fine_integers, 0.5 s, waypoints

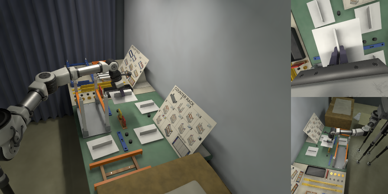R 811 427 218, 31 -1 -95, 0 -100 1, 6. Base. Camera 498 -611 908, 35 76 -55, 92 -38 6
81063,42660,21782,30973,-33,4849,563,0,0,0

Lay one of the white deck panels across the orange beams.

72824,49016,24247,30980,143,4902,31,-1,2,-2
